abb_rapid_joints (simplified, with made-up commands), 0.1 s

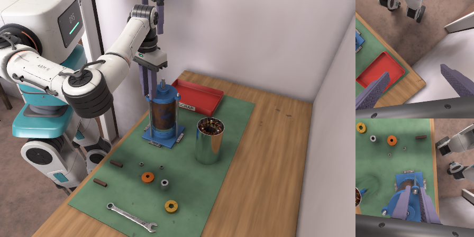R joints 91 37 -78 112 -84 102 -154, 403 -136 225, 0 0 -100, -76 65 0, 22. L joints 135 57 -116 112 -64 94 -100, 392 274 302, 0 0 -100, -50 87 0, 128. Torso joints 386. Base. Camera 484 -860 737, 2 76 -65, 100 -1 2
T_ROB_R: MoveAbsJ [91.3,37.5,-77.8,111.6,-84.0,101.7,-154.2], v10, fine, tool0;
T_ROB_R: g_MoveTo 22.0;
T_ROB_L: MoveAbsJ [134.9,57.0,-116.2,111.6,-63.9,93.5,-100.3], v10, fine, tool0;
T_ROB_L: g_MoveTo 128.0;
Set_torso [385.7];
Set_base [0.0,0.0,0.0];

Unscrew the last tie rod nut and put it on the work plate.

T_ROB_R: MoveAbsJ [91.4,37.5,-77.8,111.6,-84.0,101.7,-153.1], v10, fine, tool0;
Set_base [-0.2,0.1,0.0];
